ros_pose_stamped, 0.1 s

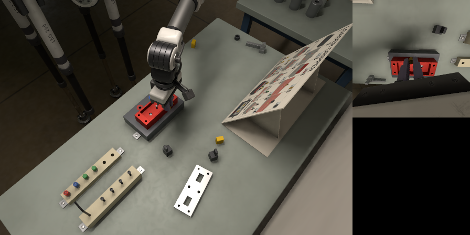R 684 -78 118, 1 1 -100, 25 -97 0, 11. Base. Camera 1019 -389 823, -35 36 -87, 74 67 -2
pose: {position: {x: 0.6844, y: -0.0784, z: 0.1179}, orientation: {x: -0.992, y: -0.127, z: -0.006, w: 0.002}}
gripper: {position: 0.0108}
base: {forward: 0.0000, left: 0.0000, turn_left: 0.000}

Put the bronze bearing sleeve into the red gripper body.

pose: {position: {x: 0.6511, y: -0.0857, z: 0.1227}, orientation: {x: -0.999, y: -0.037, z: -0.001, w: 0.002}}
gripper: {position: 0.0000}
